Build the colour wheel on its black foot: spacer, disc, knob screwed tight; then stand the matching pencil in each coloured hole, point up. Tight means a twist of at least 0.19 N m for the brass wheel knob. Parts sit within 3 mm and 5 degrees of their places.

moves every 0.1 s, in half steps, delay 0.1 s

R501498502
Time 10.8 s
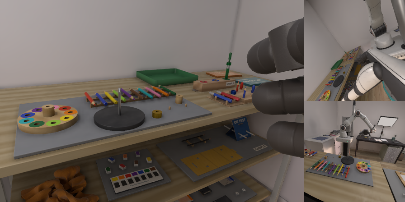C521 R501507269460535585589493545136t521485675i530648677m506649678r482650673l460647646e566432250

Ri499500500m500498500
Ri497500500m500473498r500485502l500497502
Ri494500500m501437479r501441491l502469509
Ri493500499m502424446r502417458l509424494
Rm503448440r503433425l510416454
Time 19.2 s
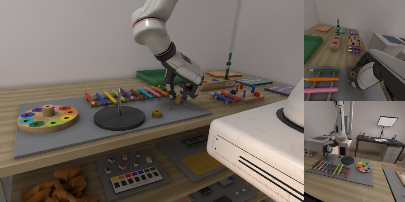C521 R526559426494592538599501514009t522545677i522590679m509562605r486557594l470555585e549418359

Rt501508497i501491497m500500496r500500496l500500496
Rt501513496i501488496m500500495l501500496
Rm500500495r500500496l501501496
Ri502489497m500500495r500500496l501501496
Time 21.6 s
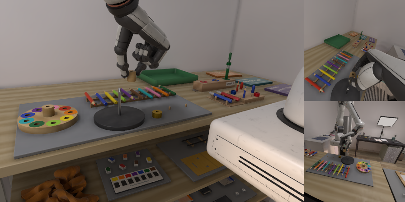C521 R484530391475592530577499564009t521546676i522588678m509564589r486561579l469559572e560411339

R470502476498486501500
R487510490
R497514497
R501510502
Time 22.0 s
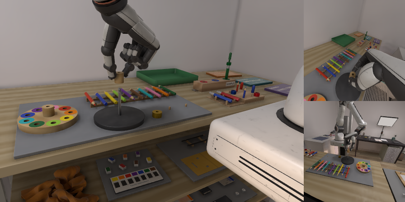C521 R478531387473592528572500570009t521546676i522588678m509564589r486561579l469559572e557411337

R503504501
hold
hold
hold
R503502501
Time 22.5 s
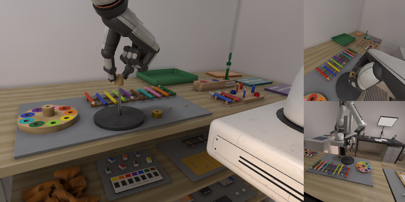C521 R478533387473592528571500570009t521546676i522588678m509564589r486561579l469559572e557412338

R503506501
R503508501
R503508501t503512497i501489497
R504508500
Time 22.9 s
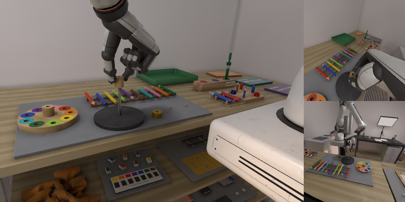C521 R478534387473592528571500570009t521546676i522588678m509564589r486561579l469559572e556412338

R504508500
R503508501
R502508499
R502506499
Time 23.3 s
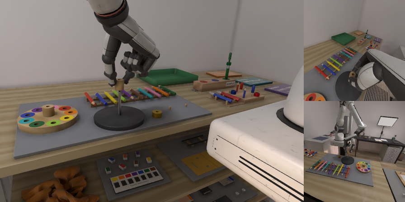C521 R479537387473592528572500570009t523546676i522588678m509564589r486561579l469559572e554412338

hold
hold
hold
R503506501
R503516501
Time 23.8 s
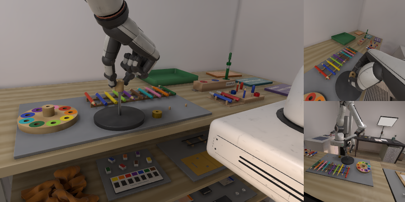C521 R479537387473592528571500570009t523546676i522588678m509564589r486561579l469559572e554412338

R503528501
R501534502
R500538500
R502538499498500501500t501512497
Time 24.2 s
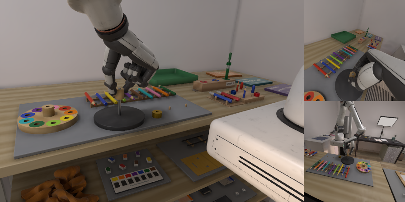C521 R479544387473592528572500570009t523546676i522588678m509564589r486561579l469559572e550414338

R502540499
R503536501
R503530501
R502524499
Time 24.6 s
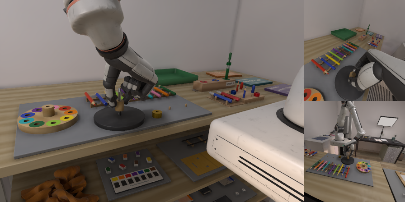C521 R479553387473592527572500570008t523546676i522588678m509564589r486561579l469559572e544417338

R502514499
R501506502
R501502502t500511497i502488497
R502500499
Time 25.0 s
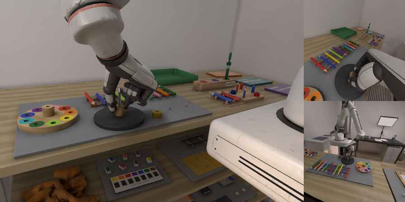C521 R479556387473592527572501570008t522546676i522588678m509564589r486561579l469559572e541418339

hold
hold
Rt501508498i501491497
Rt500503499i500497499
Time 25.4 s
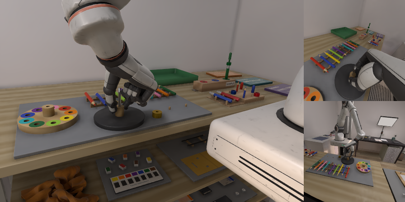C521 R479556387473592527571501570009t522546676i522589678m509564589r486561579l469559572e541418339

Rt500499500i500501500
Rt500499500i500501500
Rt500498500i500502500
Rt500498500i500502500
Rt500494500i500505500m500499502r500499502l500499502
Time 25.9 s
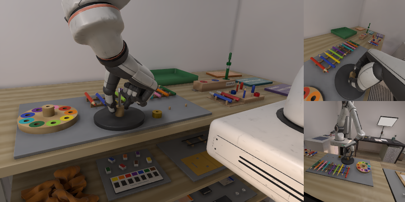C521 R479556387473592527571501570012t521544676i522591678m509564589r486561579l469559572e541418339

Rt500493500i500506500m500500503r500496505
Rt500494500m500498510r500497508l501497507
Rm500499508r500499505l501498505
Rm499501507r500500503
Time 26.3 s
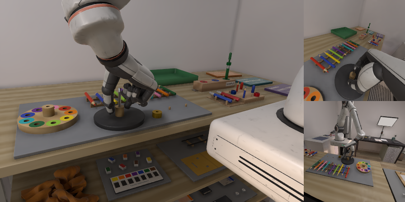C521 R479556387473592527571501570021t521537676i522597678m509563593r486557585l469557576e541418339

R505492498m499502505r500500503l500500502
R510484493m500500503l500500502
R516470486m500500503r500500503l501500502
R518456481m500500502r500500503l501500502
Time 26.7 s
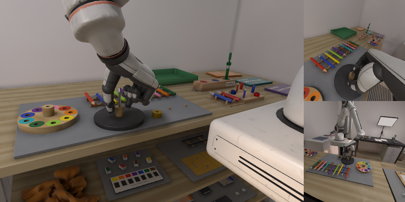C521 R479554386473592527571501570023t521536676i522598678m509563601r486557589l469556580e543417338

R505440481500498500500m500500503r500500503l501500502
R482430484501496502500r500500503l500500503
R452436486503494503500m500499502
R426448485504490505500
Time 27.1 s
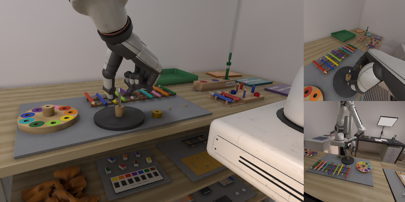C521 R479542382471592527570501571023t521536676i522598678m509563604r486557593l470556583e553413336

R405472483507488506500
R399496483507486506500
R399516483506486508500
R403530483506486508500
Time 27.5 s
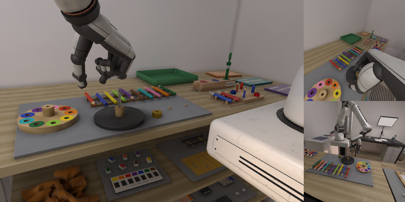C521 R460535378467590528564500577022t521536676i522598678m509562605r486557594l469556584e545416335

R412546484505486507500
R426554485503488507500
R452546490503492507500
R474534496
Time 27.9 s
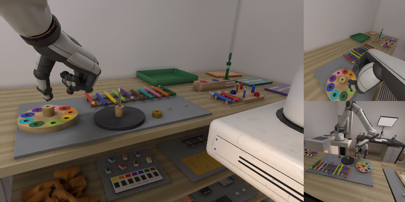C521 R440544375461588528557499582022t521536676i522598678m509562605r486557594l469556584e531425332

R491518500
hold
hold
hold
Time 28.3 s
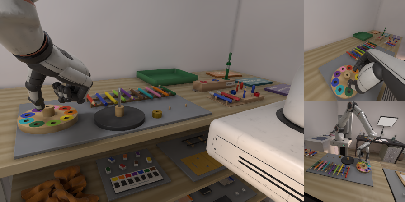C521 R437549374459587528556500583022t521536676i522598678m509562605r486557594l469556584e527429332

R497502503
R492508508
R486514513499498503500
R483518516
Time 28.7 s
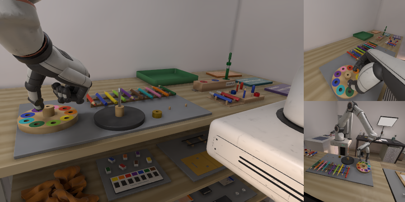C521 R435550375458587528556500583022t521536676i522598678m509562605r486557594l469556584e526429332

R486520513
R489518509
R494514507
R497510503
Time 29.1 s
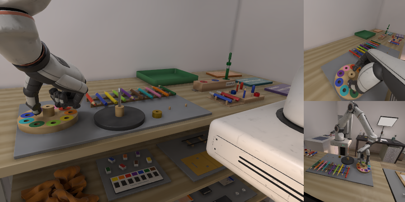C521 R432555378457586527555501584022t521536676i522598678m509562605r486557594l469556584e522433333

hold
hold
hold
hold
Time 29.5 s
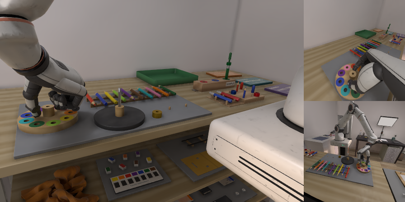C521 R431556378457586527555501584022t521536676i522598678m509562605r486557594l469556584e521434333

Rt500502501i499497500
Rt500504501i499494500
Rt500505500
Rt500506500i500493500
Rt500506500i501493500
Rt500505500i500498500
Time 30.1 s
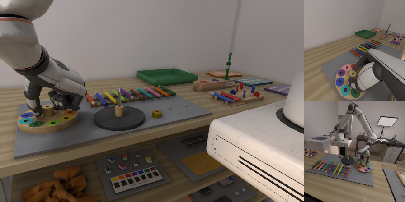C521 R431556378457586527555501584013t521542677i521592679m509562605r486557594l469556584e521434333

Rt500502499i500496499
Rt501508497i502489497m500500498r500500498l501500499
Rt501515495i503481494m500499495r500500496l501501496
Rt502521494i504477493r500500496
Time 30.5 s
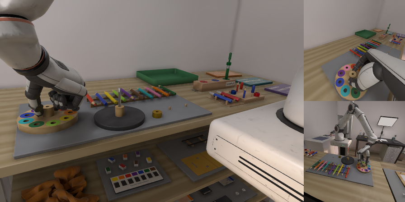C521 R431556378457586527555501584010t521544676i522589678m509562603r486557592l470556583e521434333

Ri503479493m500500495r500500496l501501496
Rm500500495r500500496l501501497
Rr500500496l500501497
Rm500500496r500501496l500500497
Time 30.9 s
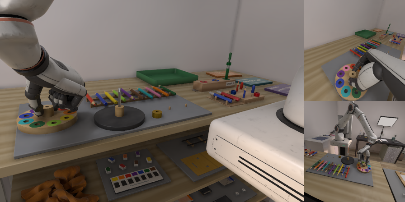C521 R431556378457586527555501584009t521544677i522588678m509562597r486557587l470558578e521434333

Rm500500496r499501496l500501497
hold
Rm500500496r499501496l500501497
R503496501
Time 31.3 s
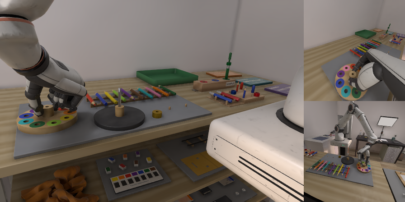C521 R431556378457586527555501584009t521544677i522588678m509562593r486558583l469559575e521434333

Rm500501497r500502497
hold
Rt503521494m500502499r500502499l500500499
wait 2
R502490499
